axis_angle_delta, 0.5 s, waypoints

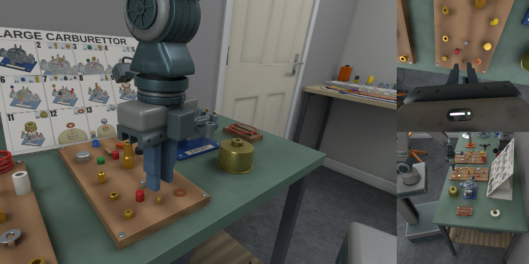R 430 1 48, 0 0 -100, -5 -100 0, 19. Camera 236 237 243, 46 -81 -36, -85 -52 7

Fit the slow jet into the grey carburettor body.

position: 0.1 -0.1 -3.1
